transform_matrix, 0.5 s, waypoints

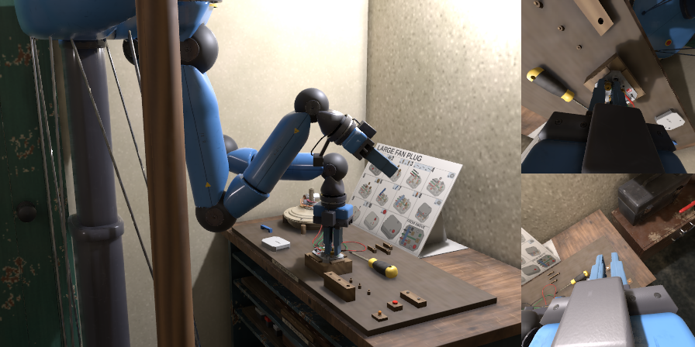R 462 -406 348, 70 -32 -64, -42 -91 0, 14. L 460 -177 84, 0 0 -100, -63 77 0, 15. Base. Camera -318 -1448 638, 40 89 -23, 91 -41 -2
right matrix: 0.580 -0.423 0.696 0.462 -0.272 -0.906 -0.324 -0.406 0.767 -0.001 -0.641 0.348; gripper: 0.014
left matrix: -0.774 -0.633 0.001 0.460 -0.633 0.774 -0.002 -0.177 0.000 -0.002 -1.000 0.084; gripper: 0.015
base: 0.000 0.000 0.000

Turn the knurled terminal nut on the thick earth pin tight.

right matrix: 0.581 -0.423 0.696 0.462 -0.272 -0.906 -0.324 -0.406 0.767 -0.001 -0.641 0.348
left matrix: 0.236 -0.972 0.002 0.460 -0.972 -0.236 0.000 -0.177 0.000 -0.002 -1.000 0.083
